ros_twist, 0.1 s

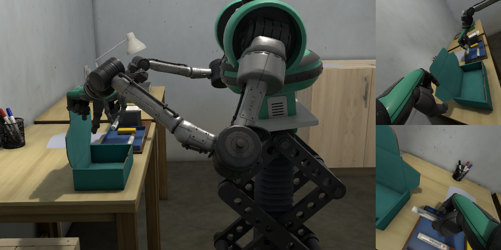R 487 -252 110, -8 30 -95, 100 0 -9, 4, tips 15 33 124, 16 60 126, 6 44 67, -10 41 59, -21 41 53. L 486 166 217, 19 -28 -94, -54 77 -34, 30, tips 15 -15 125, 16 -78 125, 6 -44 74, -10 -40 66, -22 -39 59. Base. Camera 223 1298 520, 1 -96 -27, -100 0 -2

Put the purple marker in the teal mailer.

right_twist: {linear: {x: -0.025, y: 0.222, z: 0.003}, angular: {x: 0.03, y: 0.04, z: 0.00}}
right_gripper: {position: 0.000}
right_thumb: {thumb_x: 0.000, thumb_y: 0.012, thumb_z: -0.006}
right_index: {index_x: 0.001, index_y: -0.012, index_z: -0.006}
right_middle: {middle_x: 0.000, middle_y: 0.000, middle_z: 0.000}
right_ring: {ring_x: 0.003, ring_y: 0.011, ring_z: -0.011}
right_little: {little_x: 0.000, little_y: 0.000, little_z: 0.000}
left_twist: {linear: {x: 0.000, y: 0.000, z: 0.000}, angular: {x: 0.00, y: 0.00, z: 0.00}}
left_gripper: {position: 0.031}
left_thumb: {thumb_x: 0.000, thumb_y: 0.000, thumb_z: 0.000}
left_index: {index_x: 0.000, index_y: 0.000, index_z: 0.000}
left_middle: {middle_x: 0.000, middle_y: 0.000, middle_z: 0.000}
left_ring: {ring_x: 0.000, ring_y: 0.000, ring_z: 0.000}
left_little: {little_x: 0.000, little_y: 0.000, little_z: 0.000}
cmd_vel: {linear: {x: 0.000, y: 0.000}, angular: {z: 0.00}}
